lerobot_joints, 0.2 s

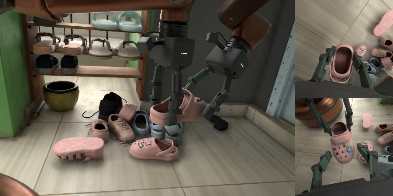R joints 72 16 -37 41 70 -99 53, 643 -95 239, -59 26 -77, 43 90 -2, 95. L joints 46 6 -50 89 17 -97 37, 554 -52 237, 0 0 -100, 44 90 0, 63. Torso joints 25. Camera 117 -284 462, 78 51 -37, 57 -82 9
{"right_j1.pos": 71.6, "right_j2.pos": 16.4, "right_j3.pos": -37.1, "right_j4.pos": 40.9, "right_j5.pos": 70.4, "right_j6.pos": -99.2, "right_j7.pos": 52.7, "right_grip.pos": 69, "left_j1.pos": 46.4, "left_j2.pos": 6.1, "left_j3.pos": -50.1, "left_j4.pos": 89.5, "left_j5.pos": 17.1, "left_j6.pos": -97.0, "left_j7.pos": 36.9, "left_grip.pos": 46, "t1.pos": 24.6}

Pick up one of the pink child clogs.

{"right_j1.pos": 70.9, "right_j2.pos": 16.2, "right_j3.pos": -37.2, "right_j4.pos": 41.6, "right_j5.pos": 70.0, "right_j6.pos": -98.8, "right_j7.pos": 53.3, "right_grip.pos": 42, "left_j1.pos": 46.4, "left_j2.pos": 6.2, "left_j3.pos": -50.1, "left_j4.pos": 89.7, "left_j5.pos": 17.1, "left_j6.pos": -97.2, "left_j7.pos": 37.0, "left_grip.pos": 35, "t1.pos": 24.7}
